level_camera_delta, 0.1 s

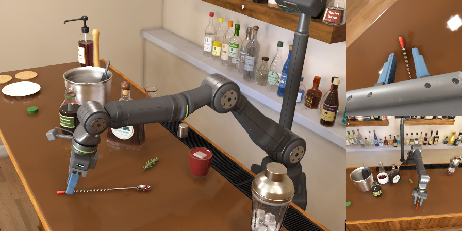R -256 718 985, -32 95 -4, -14 -1 99, 35. Camera 747, 2 44 90, 100 -4 0

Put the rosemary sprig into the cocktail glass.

R514478506506493496503
